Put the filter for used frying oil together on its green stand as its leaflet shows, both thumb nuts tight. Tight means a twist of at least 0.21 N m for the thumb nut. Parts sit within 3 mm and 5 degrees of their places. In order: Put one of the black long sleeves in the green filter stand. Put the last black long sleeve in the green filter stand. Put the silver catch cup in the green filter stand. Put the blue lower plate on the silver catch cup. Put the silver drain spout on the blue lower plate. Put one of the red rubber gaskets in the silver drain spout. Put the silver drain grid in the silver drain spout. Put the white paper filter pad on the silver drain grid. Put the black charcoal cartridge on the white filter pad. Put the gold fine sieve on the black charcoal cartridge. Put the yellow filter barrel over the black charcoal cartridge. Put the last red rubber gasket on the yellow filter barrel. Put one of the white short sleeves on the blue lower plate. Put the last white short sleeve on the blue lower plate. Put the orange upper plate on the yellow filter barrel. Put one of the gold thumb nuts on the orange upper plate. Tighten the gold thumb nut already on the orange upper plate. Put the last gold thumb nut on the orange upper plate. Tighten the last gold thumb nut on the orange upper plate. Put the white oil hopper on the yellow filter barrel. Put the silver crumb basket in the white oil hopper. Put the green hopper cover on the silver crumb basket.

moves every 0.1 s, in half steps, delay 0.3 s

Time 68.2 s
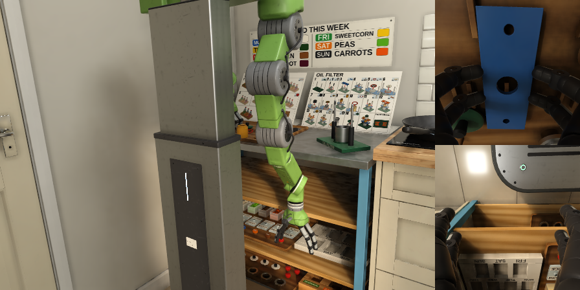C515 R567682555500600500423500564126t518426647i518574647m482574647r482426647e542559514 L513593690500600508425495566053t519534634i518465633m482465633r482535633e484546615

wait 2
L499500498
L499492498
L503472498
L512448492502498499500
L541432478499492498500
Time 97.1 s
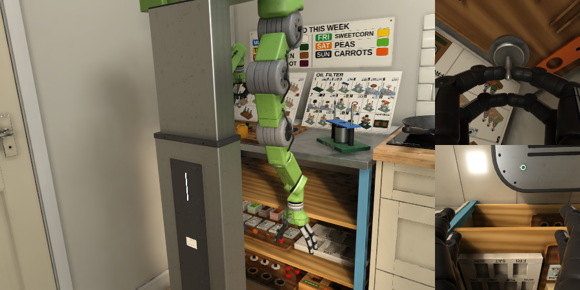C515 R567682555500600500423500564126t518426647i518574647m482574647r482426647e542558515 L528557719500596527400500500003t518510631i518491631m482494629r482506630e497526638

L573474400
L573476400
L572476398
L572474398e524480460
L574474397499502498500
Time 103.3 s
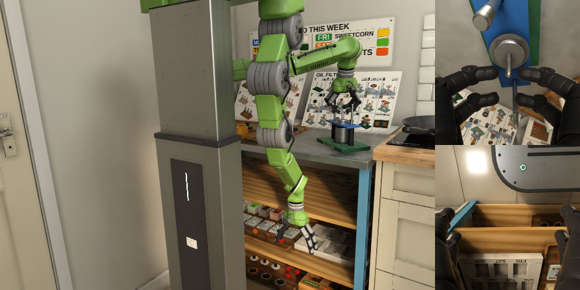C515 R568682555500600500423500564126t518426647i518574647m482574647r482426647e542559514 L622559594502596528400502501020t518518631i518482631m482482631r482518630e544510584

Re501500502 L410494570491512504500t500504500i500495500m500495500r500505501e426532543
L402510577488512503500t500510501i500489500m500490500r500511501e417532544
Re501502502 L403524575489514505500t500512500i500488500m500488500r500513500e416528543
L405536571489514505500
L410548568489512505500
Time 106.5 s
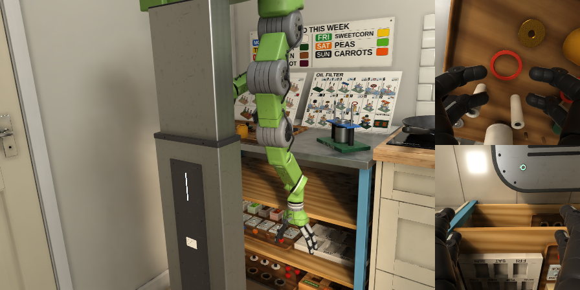C515 R568682555500600500423500564126t518426647i518574647m482574647r482426647e542559514 L556581646500600500406500535046t518531631i518469631m482469631r482531630e493535603

L499534498e499522498
Re501498502 L499518498e499514498
L499506498i500499500
hold
hold
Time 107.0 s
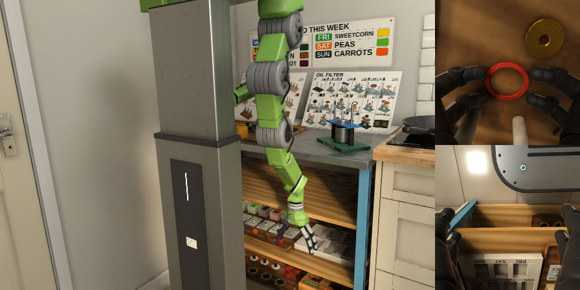C515 R567682555500600500423500564126t518426647i518574647m482574647r482426647e541560514 L556594645500600500406500535045t518531631i518470631m482470630r482531630e493542603

Lt500496500i500502500m500502500r500498500
Lt500494500i500504500m500505500r500495500
Lt500495500
Lr500496501
Lt500501500m500501500r500499500
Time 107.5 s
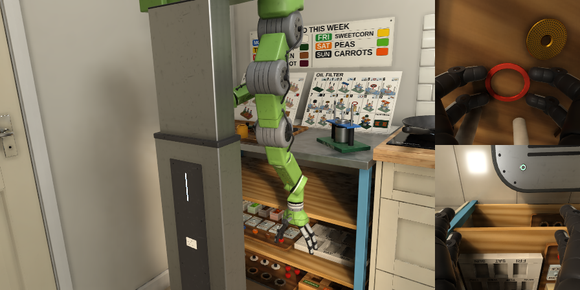C515 R567682555500600500423500564126t518426647i518574647m482574647r482426647e542559515 L556594645500600500406500535043t518529630i518470630m482470630r482531630e493542603

Lr500501500
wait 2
L496494500t500499500i500501500m500502500r500499500
L497480499
L504450495t500498500
L512422485
L529406472
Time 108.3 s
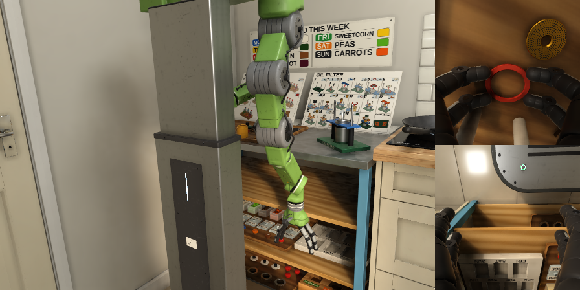C515 R568682555500600500423500564126t518426647i518574647m482574647r482426647e542559514 L556594645500600500406500535038t518527630i518473630m482473630r482528630e493542603

L549406454498500501500e538450504
Re501500502 L568416439e552452502
Re500502500 L578430433e556452497
L582438428
L584440427
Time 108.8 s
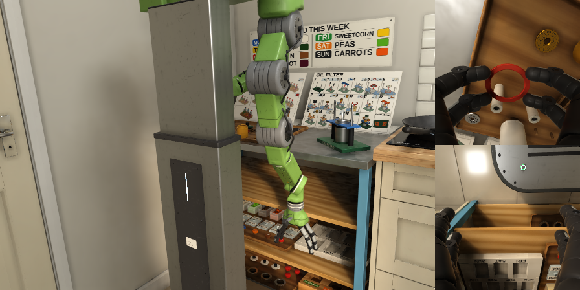C515 R567682555500600500423500564126t518426647i518574647m482574647r482426647e542559515 L562576640500600500406500535038t518527630i518473630m482473630r482527630e497533603

L583440425
L581440426498500497500
L581442426
L583446425e573454481
L586456423
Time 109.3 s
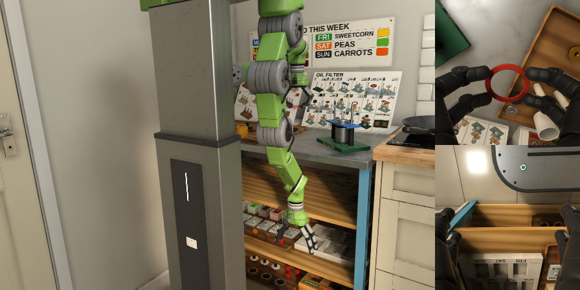C515 R568682555500600500423500564126t518426647i518574647m482574647r482426647e542559514 L584559622499600500406499535038t518527630i518473630m482473630r482527630e513519601

L588470419
L590490418498500497500
L586512423
L566552440
L543584463e531546485
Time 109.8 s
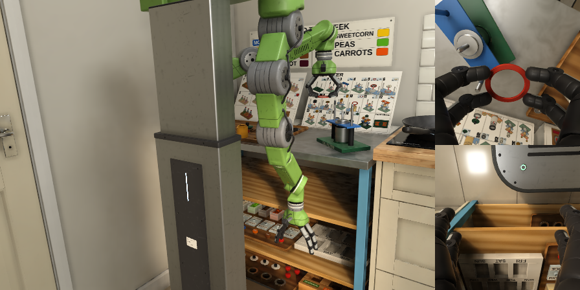C515 R568682555500600500423500564126t518426647i518574647m482574647r482426647e542559514 L609547600499600499406500535038t518527630i518473630m482473630r482527630e532505596

Re501500502 L518592484e510562493
L505572497e497548499
L498540501e494524502
hold
L497500502499500498500
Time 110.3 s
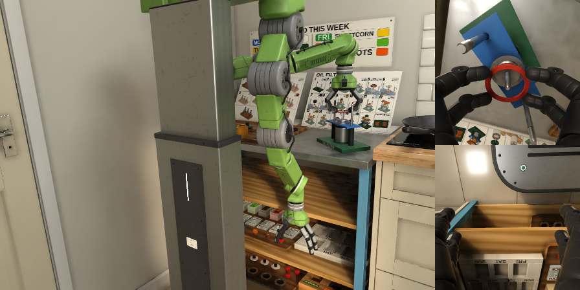C515 R568682555500600500423500564126t518426647i518574647m482574647r482426647e542559514 L622562588500600498406500534038t518527630i518473630m482473630r482527630e545508590

L496500500
hold
L497500499
L498504501
L497510502
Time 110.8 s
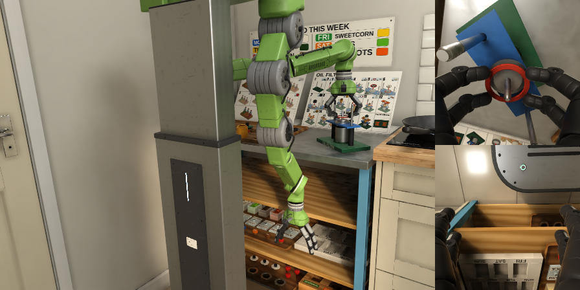C515 R568682555500600500423500564126t518426647i518574647m482574647r482426647e542559514 L621566588501600498406501534038t518527630i518473630m482473630r482527630e544511590

L497512502
L497510499
L497510499
L497510499
hold
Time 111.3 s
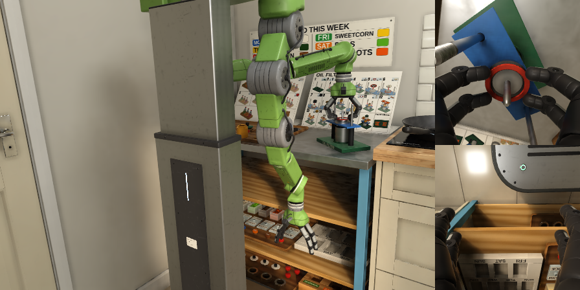C515 R568682555500600500423500564126t518426647i518574647m482574647r482426647e542559514 L621568589501600498406501534038t518527630i518473630m482473630r482527630e544512590

L498502501
L497502499
hold
hold
hold
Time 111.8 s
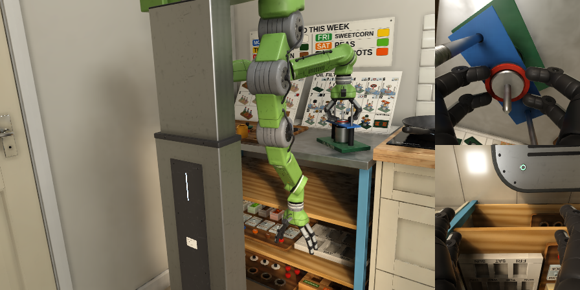C515 R568682555500600500423500564126t518426647i518574647m482574647r482426647e542559514 L622570589501600498406501535038t518527630i518473630m482473630r482527630e544513590

Lt500499500m500501500
Lt500500501i500499500m500501500
Lt500501500m500499500r500501500
Lt500502500i500498500m500498500r500502500
Lt500503500i500497500m500497500r500503500
Lt500503500m500497500r500503500
Lt500503500m500497501r500503501
Lr500503501
Lm500499500r500503501
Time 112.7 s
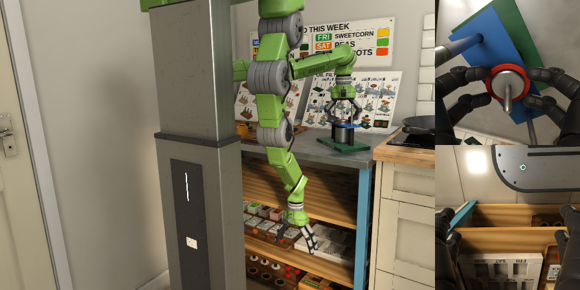C515 R568682555500600500423500564126t518426647i518574647m482574647r482426647e542559514 L622570589501600498406501534041t518528630i518471630m482472630r482528629e544513590

Lr500504501
L497486499t500499500
L498458501r500500501
L498424501
L497398502t500501500i500499500
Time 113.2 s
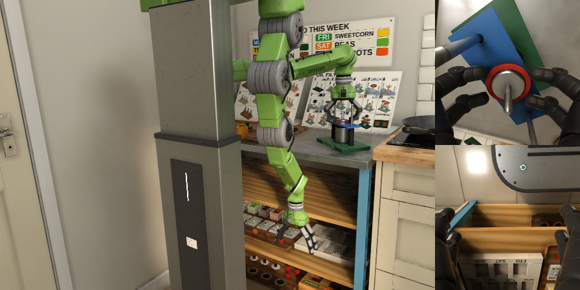C515 R568682555500600500423500564126t518426647i518574647m482574647r482426647e542559514 L621571589500600498406501535045t518531630i518470630m482469630r482531630e544514590

L493394514502506499500t500501500
L486406538502514499500
L479442566504528500500
L473482591508542497500
Re500498500 L470516608511550495500e477554541
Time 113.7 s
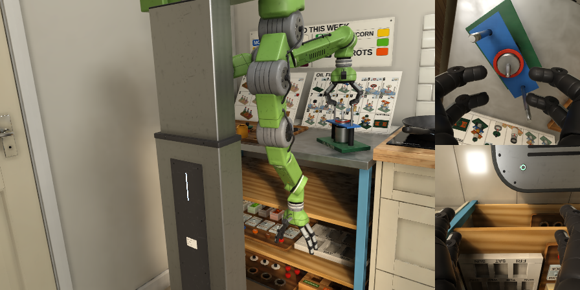C515 R568682555500600500423500564126t518426647i518574647m482574647r482426647e542559514 L621552590502600498407502536046t518531630i518469630m482469630r482531630e544503591

Re500498500 L467532614511550495500e473570543
L467536614510550493500
L466536613509550492500
L467536614509550492500
L467538614508550490500
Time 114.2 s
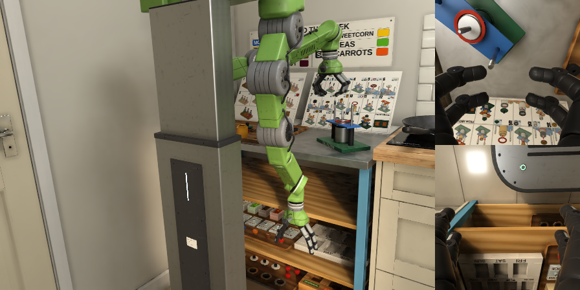C515 R568682555500600500423500563126t518426647i518574647m482574647r482426647e542559515 L615548613506600504425502567046t518531630i518469630m482469630r482531630e539509600

L465538615508552490500
L465536615507552488500
L467534612505548490500
L470532605502546489500
L474526586503538491500
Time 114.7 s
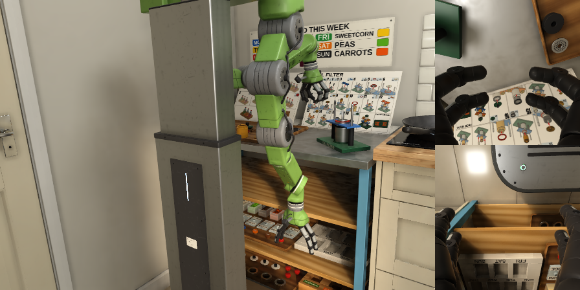C515 R568682555500600500423500564126t518426647i518574647m482574647r482426647e542559515 L608558643516599505463501593046t518531630i518469630m482469630r482531630e531524613

L483518559503526493500
L491508530502514496500
L495502510501506497500
L498498501
hold
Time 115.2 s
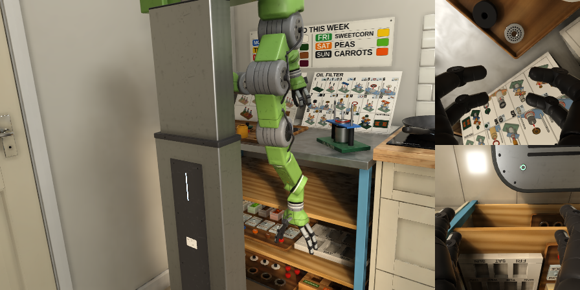C515 R568682555500600500423500564126t518426647i518574647m482574647r482426647e542559515 L601566667525597500498501600046t518531630i518469630m482469630r482531630e526529626

hold
L502504492500486500500
L508512483500472500500
L512526478502460499500
L514540477502454499500
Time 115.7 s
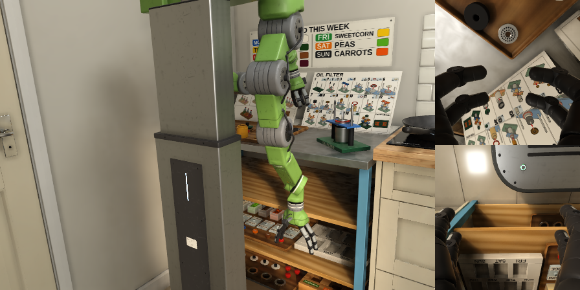C515 R568682555500600500423500564126t518426647i518574647m482574647r482426647e542559514 L601566669526597499501500600046t518531630i518469630m482469630r482531630e525530627

L508568483500454500500
L503588491500458500500
L500584496500468500500
L497564499502476499500
L497548499
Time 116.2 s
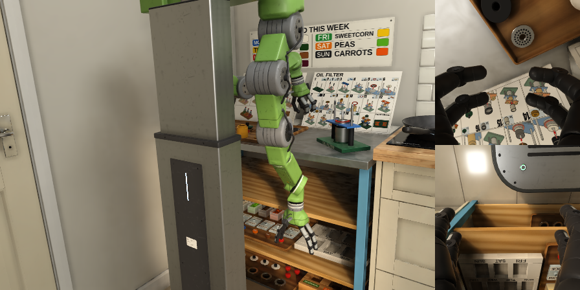C515 R568682555500600500423500564126t518426647i518574647m482574647r482426647e542559514 L604575665525597508467500594046t518531630i518469630m482469630r482531630e525535621

L497538499
L497520499500500500500
L496506498
L488504493t500500501
L479502490
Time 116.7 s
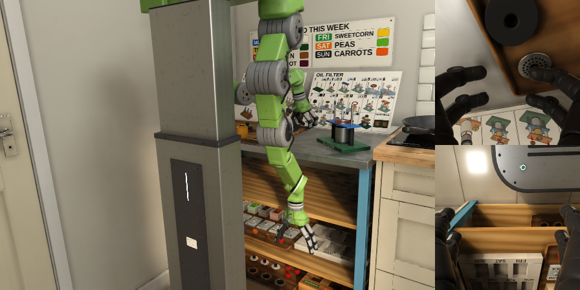C515 R568682555500600500423500564126t518426647i518574647m482574647r482426647e542559515 L604592665522597513451500587046t518531630i518469630m482469630r482531630e523540619

L474502489
L476502489
L483502492t500501501
L491498497t500501502
L496480500
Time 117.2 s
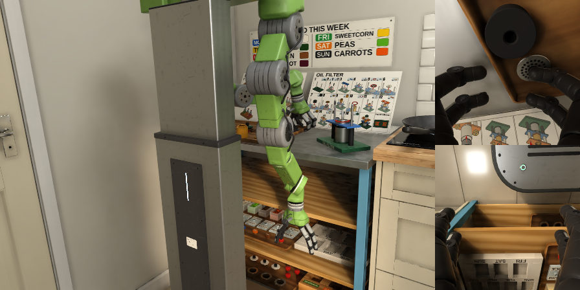C515 R568682555500600500423500564126t518426647i518574647m482574647r482426647e542559515 L601592663522597513451500587045t518530630i518469630m482469630r482531630e521542617

L495458503500496500500
L490446507500476500500
L483450511500452500500t500500499
Re500498500 L483464514500428500500e512488500
L481476515500412500500
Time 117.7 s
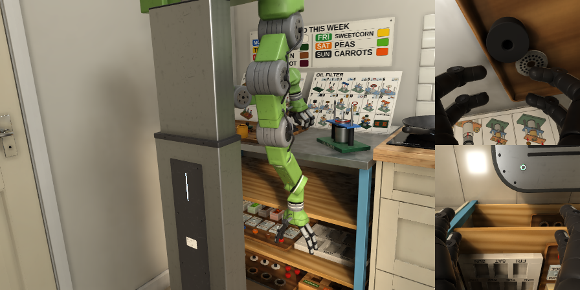C515 R568682555500600500423500564126t518426647i518574647m482574647r482426647e542559515 L599589663522597513450500587046t518531632i518469630m482469630r482531630e519542617

L482482516500406500500
L481484519500404500500
L480486520500406500500
L479486519500410500500
L481488515500426500500
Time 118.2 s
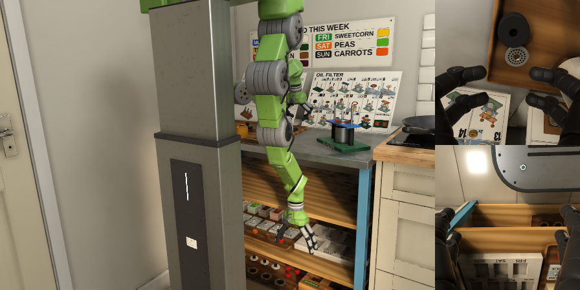C515 R568682555500600500423500564126t518426647i518574647m482574647r482426647e542559515 L595580667510597524408500540046t518531631i518469630m482469630r482531630e522538616

L486492511500446500500
L492494505500472500500
hold
hold
hold
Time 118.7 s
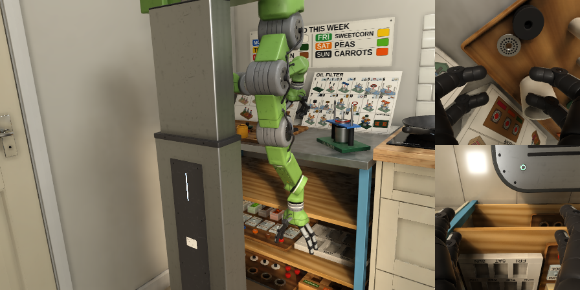C515 R568682555500600500423500564126t518426647i518574647m482574647r482426647e542559515 L590577671492597525404500470046t518531631i518469630m482469630r482531630e528529619

L497522499
L496546498
L496560498
L496556498
L496548498
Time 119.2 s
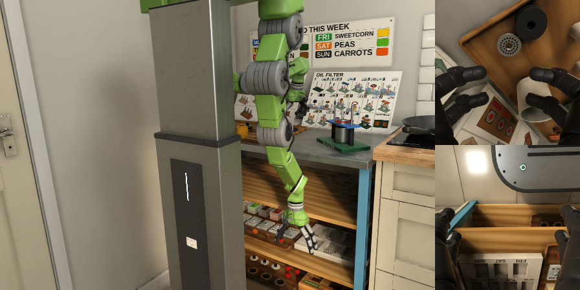C515 R568682555500600500423500564126t518426647i518574647m482574647r482426647e542559515 L590580671491597524406500467046t518531631i518469630m482469630r482531630e528529620

L498536497
L499518498
hold
hold
Lt500496500i500502501m500502500r500497500
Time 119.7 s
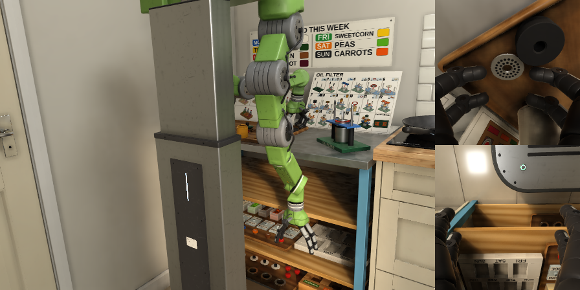C515 R568682555500600500423500564126t518426647i518574647m482574647r482426647e542559515 L589593671491597524406500467046t518531631i518469630m482469630r482531630e527534619

Lt500490500i500508500m500508500r500492500
Lt500489500i500512500m500511500r500488500
Lt500499499i500502499m500502499r500498499
Lt500501499i500501499m500500499r500500499
Lt500499499i500502499m500500499r500500499
hold
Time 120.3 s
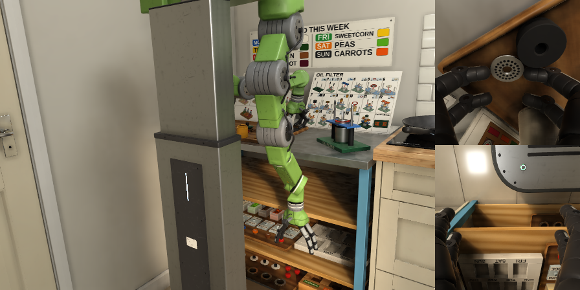C515 R568682555500600500423500564126t518426647i518574647m482574647r482426647e542559515 L590593671492597524406500467033t518523631i518474630m482475630r482524631e527534619

Li500502500
Lt500498500i500503500m500502500r500498500
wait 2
L497490499
L497476499
L501446494t500497499i500504499m500501500r500499500
L505420482
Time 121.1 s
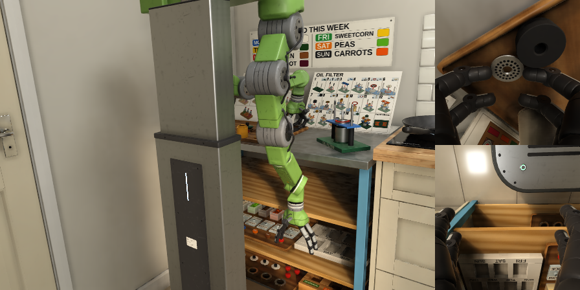C515 R568682555500600500423500564126t518426647i518574647m482574647r482426647e542559515 L589593671491597524406500467033t518524631i518475630m482478629r482521630e527534619

L516402459
Re500498500 L524402434500502500500e520466475
L532414413e522466464
Re500500500 L536428401498502501500e525460462
L540434396498504501500e529456460
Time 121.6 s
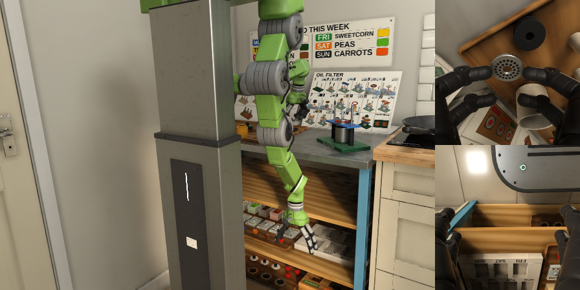C515 R568682555500600500423500564126t518426647i518574647m482574647r482426647e542559515 L591578667492597524406501467032t518524631i518475631m482479629r482521629e528529617

Re500504500 L539438394497504499500e528450458
Re500502500 L540434393e527438457
L539438394497502499500
L539440394497504499500
L539446391
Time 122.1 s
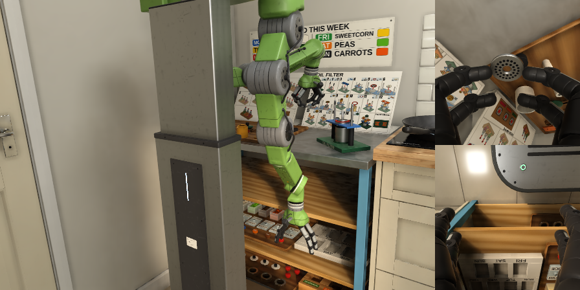C515 R568682555500600500423500564126t518426647i518574647m482574647r482426647e542558515 L600561646493597525405501470032t518523631i518475631m482479629r482520629e533519607

L541458387497504499500
L543476386
L541502390499504498500
L536526398499504498500e531500452
L522550431e520524468
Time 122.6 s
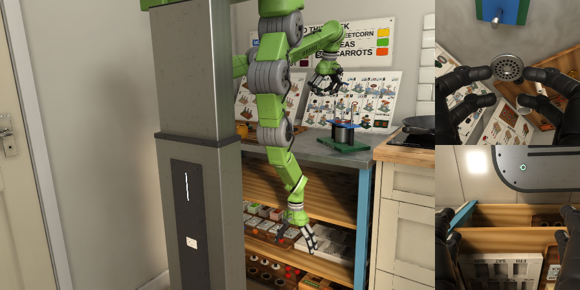C515 R568682555500600500423500564126t518426647i518574647m482574647r482426647e542559515 L612545615494597523404501472032t518523631i518475631m482479629r482520629e541503595

Re501500502 L510556467e509536485
L502538492
hold
hold
hold
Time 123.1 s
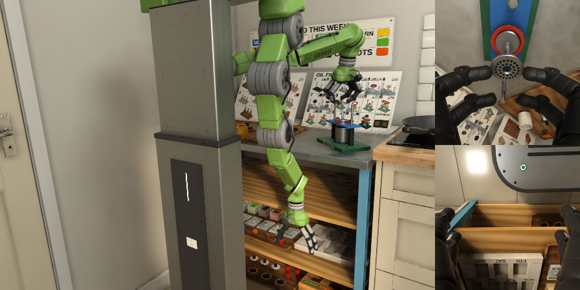C515 R568682555500600500423500563126t518426647i518574647m482574647r482426647e542559514 L620551594494597523403500474032t518523631i518475631m482479629r482520629e547503585

L497500499
hold
L496502500
L494506502
L494512502
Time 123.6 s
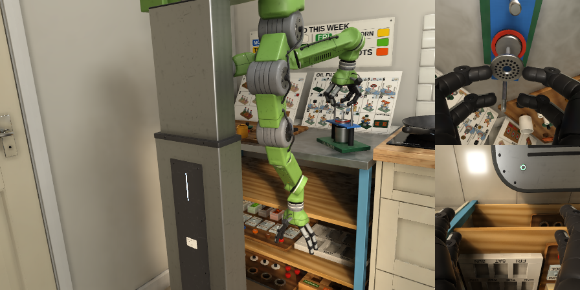C515 R568682555500600500423500563126t518426647i518574647m482574647r482426647e542559514 L620555593495597523403501474032t518523631i518475631m482479629r482520629e547505585

L497516502
L497528499
L497542499
L497548499
L497536499
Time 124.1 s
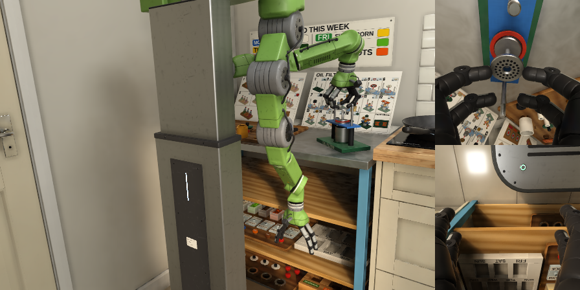C515 R568682555500600500423500564126t518426647i518574647m482574647r482426647e542559514 L620557594495597523403501475032t518523631i518475631m482479629r482520629e547507585

L497522499
hold
hold
hold
hold
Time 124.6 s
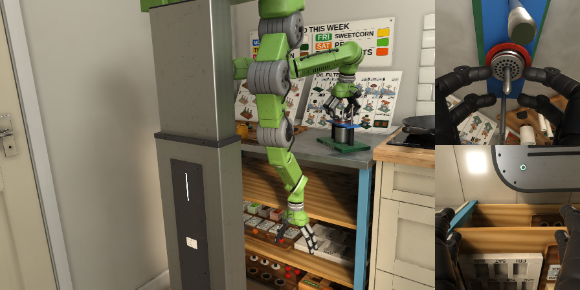C515 R568682555500600500423500564126t518426647i518574647m482574647r482426647e542559514 L620566594495597523403501474032t518523631i518475631m482479629r482520629e547512585

Lt500498499i500503499
Lt500499500i500501500
Lt500501500i500499500m500499500r500501500
Lt500502500i500498500m500498500r500502500
Lt500503500i500497500m500497500r500503500
Lt500503500i500497500m500497500r500503500
Lt500506500i500494501m500492501r500508501
Li500496500
Lr500506501
hold
L497494499
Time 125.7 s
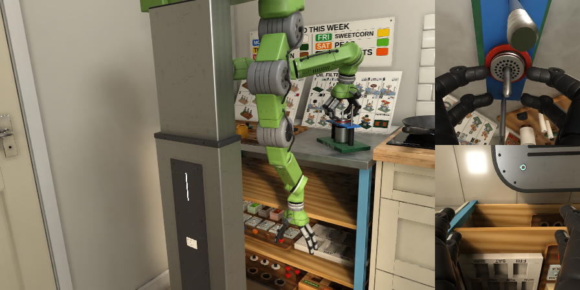C515 R568682555500600500423500564126t518426647i518574647m482574647r482426647e542559514 L620567594495597523403501474043t518529631i518470631m482473630r482526630e546512585

L497470499r500501500
L497440499
L495408503
L486392511
L462414544
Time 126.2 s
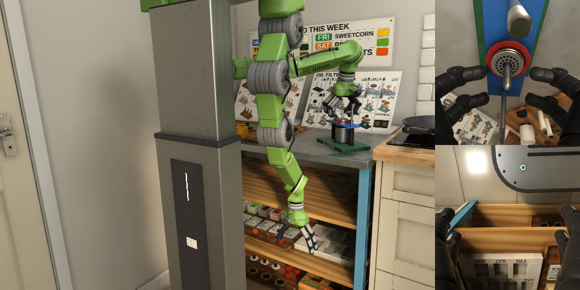C515 R568682555500600500423500564126t518426647i518574647m482574647r482426647e542559514 L620563594495597523403501474047t518531631i518469631m482470630r482530631e547511585

L435452576501500502500e455502537
L417482597502498503500e440526544
L413494604e437530543
L413500604502498503500e435524542
L413500601502498503500e435516540
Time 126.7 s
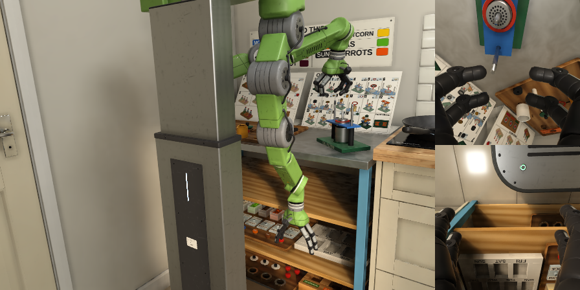C515 R568682555500600500423500564126t518426647i518574647m482574647r482426647e542559514 L612544604496597523403502475047t518531631i518469631m482470630r482531631e541503589

L413500601e438514537
L415500600502496503500
L414502603
L413502604504498502500e452524533
Re498502497 L410504601504498502500e456532531
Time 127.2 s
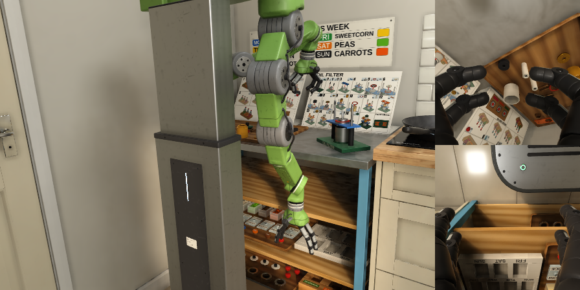C515 R568682555500600500423500564126t518426647i518574647m482574647r482426647e542558515 L590544631495597524404502474047t518531631i518469631m482470630r482531631e524509599

Re499498498 L407504596e456532528
Re501496502 L405508592502498503500e457532525
L402514587502498503500
L397520581505498504500
L393524574
